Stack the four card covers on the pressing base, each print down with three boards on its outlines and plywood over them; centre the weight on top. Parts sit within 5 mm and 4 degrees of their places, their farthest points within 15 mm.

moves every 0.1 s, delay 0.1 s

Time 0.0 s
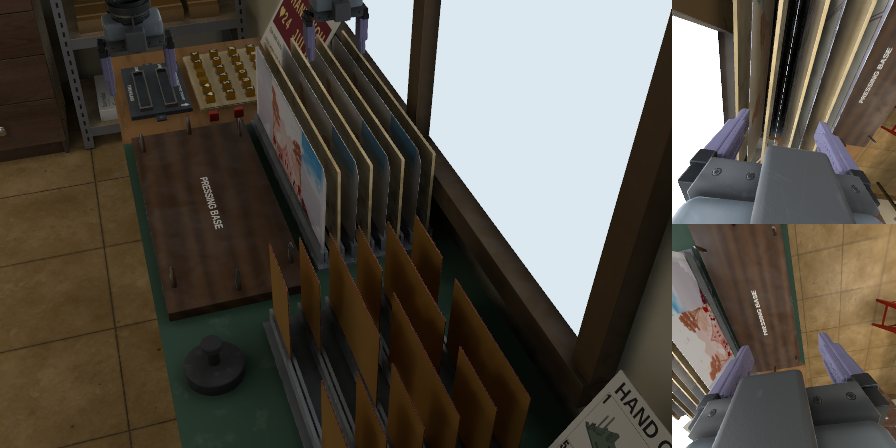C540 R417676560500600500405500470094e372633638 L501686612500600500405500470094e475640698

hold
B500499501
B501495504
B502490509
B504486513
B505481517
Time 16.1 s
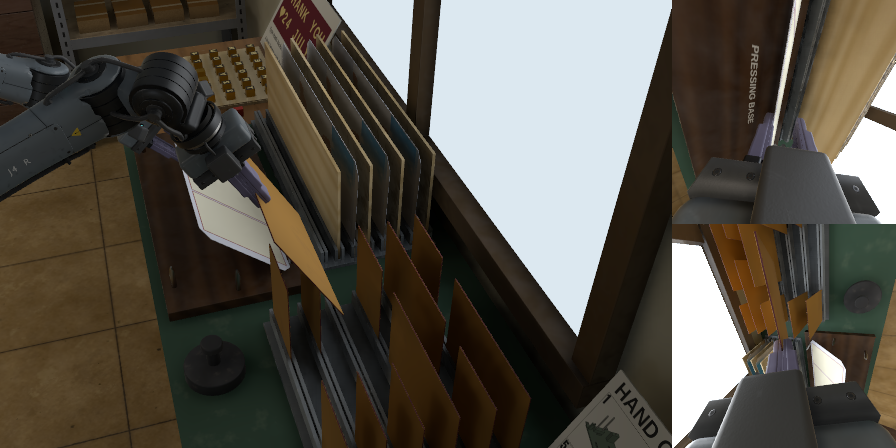C540 R477668470548587515418550473001e378640421 L431716570567571521567429522030e321636525

L495506499
L491512497
L486518495
L483524494
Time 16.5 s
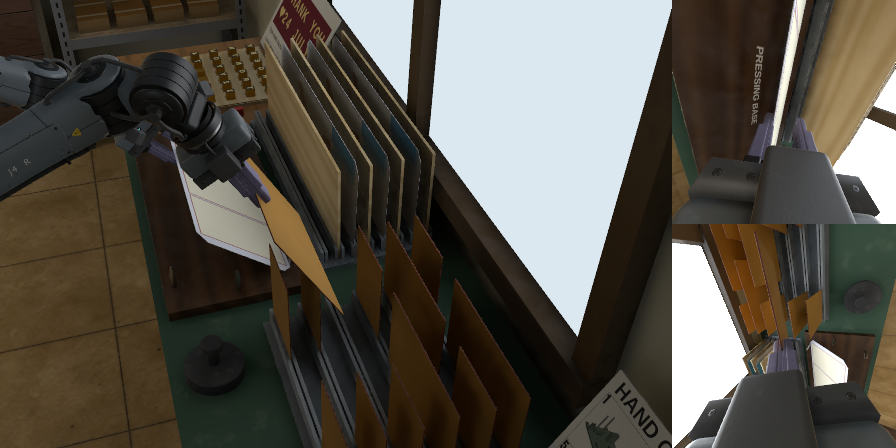C540 R477668470548587515418550473001e378640421 L429719569567571521567429522030e320635525

L482527495
L485528496
L488527496
L490526496
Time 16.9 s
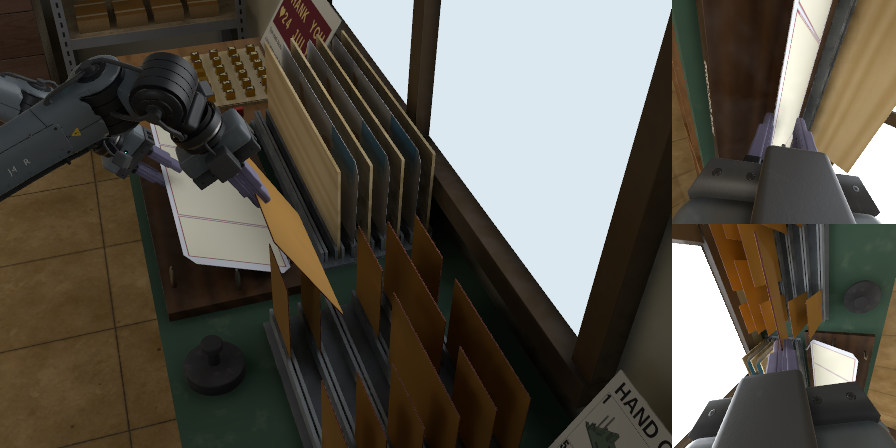C540 R477668470548587515418550473001e378640421 L422731567567571521567429522030e320635526

L493523497
L495519498
L494515498
L491510498
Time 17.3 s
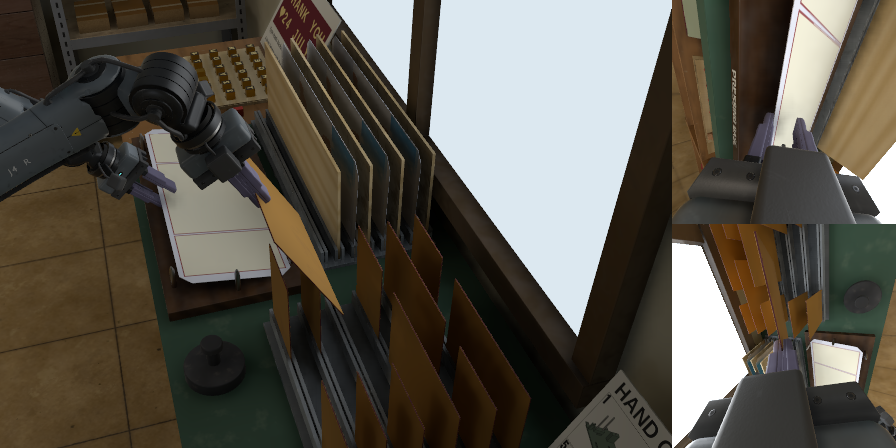C540 R477668470548587515418550473001e378640421 L418741566568571521567429522030e324637528

L489502497
L488494496
L491480496e478492493
L495469497500500501500
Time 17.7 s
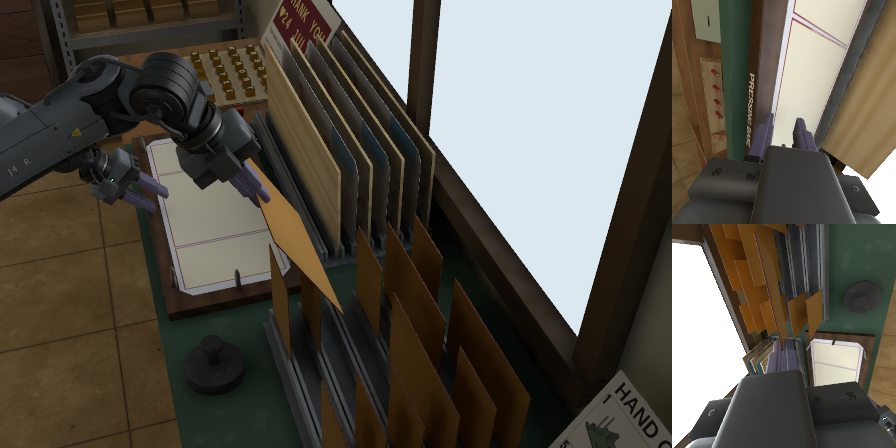C540 R477668470548587515418550473001e378640421 L414742565567571521567429522030e321636528

R500500500 L506466495499500505500
L519467492497500509500
L531470490496500512500
L538474488496500515497
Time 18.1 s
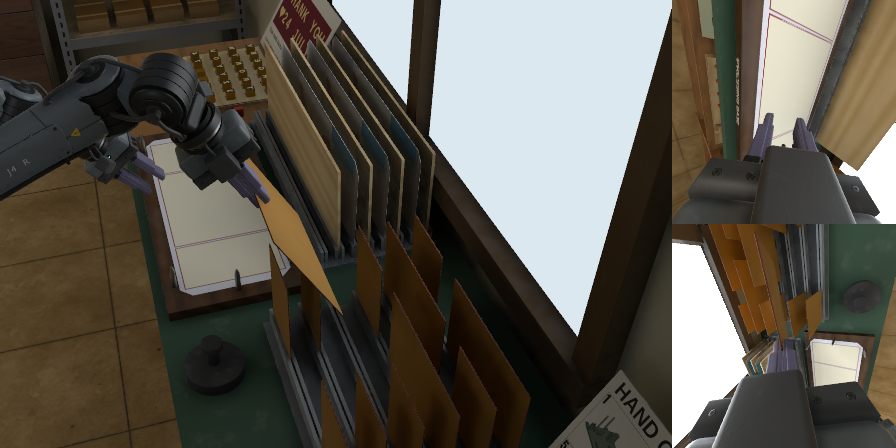C540 R477668470548587515418550473001e378640422 L416728562562576520572435523030e315633522

L540476487495500517500
L540475486495500517500
L539474486495501517500e545512517
L538475486494501517500e550511529
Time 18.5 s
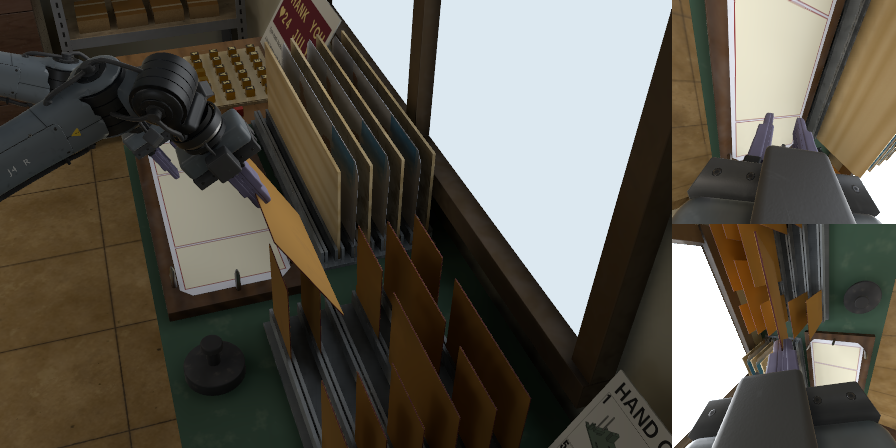C540 R477668470548587515418550473001e378640422 L433716557542590514586456527027e330637521

L538475487494500517500
L538474487495500517497
L536475487496500516500
L532477489496500515500
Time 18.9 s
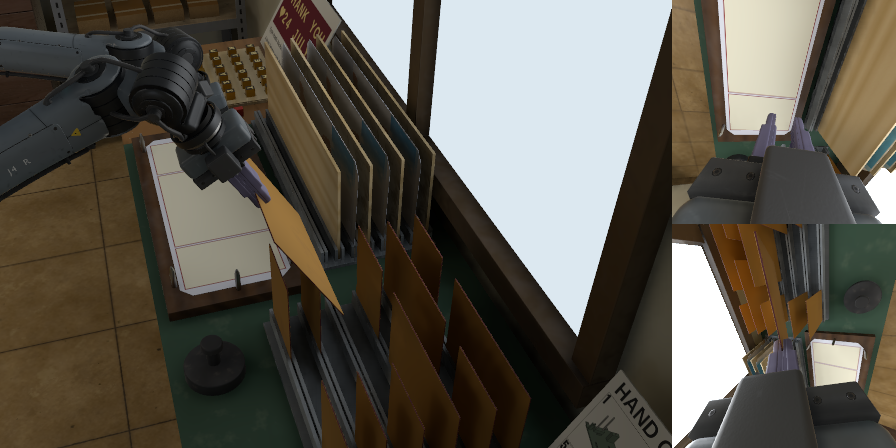C540 R477668470548587515418550473001e378640422 L450705550518598505594481529024e354640534

L523483492496500512500
L515489495497500507500
L507495497499500503500
hold
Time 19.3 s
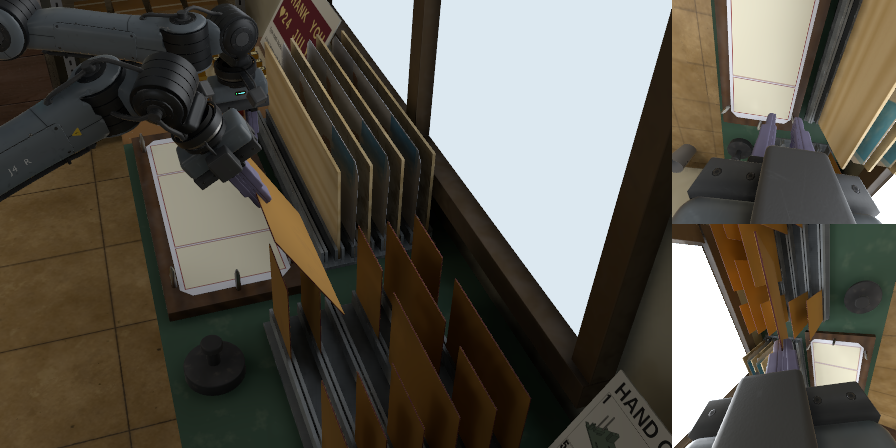C540 R477668470548587515418550473001e378640422 L461697547501600500595499530024e374635541

hold
hold
hold
B500501500
B500505500
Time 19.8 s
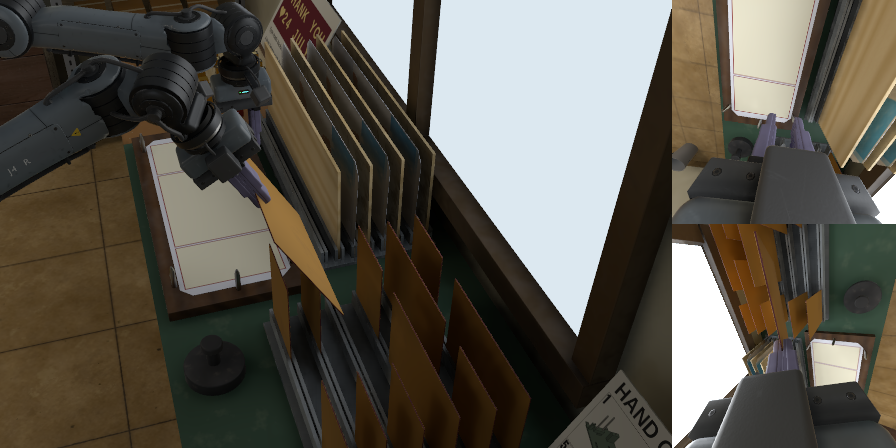C540 R477668470548587515418550473001e378640422 L462696547500600500595500530024e375635541

B499513500
B498522500
B497531501
B497539501
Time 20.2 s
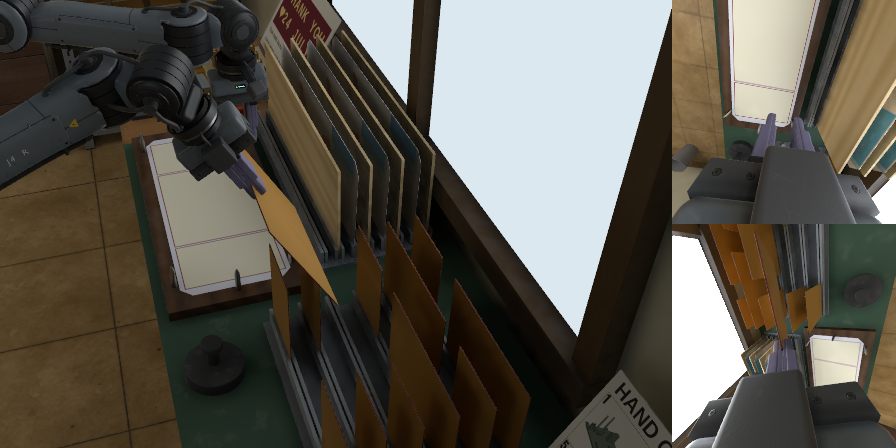C540 R474668476548587515418550473001e376640427 L459696553500600500595500530024e373635546

B496547501
B495553501
B495558501
B495562501
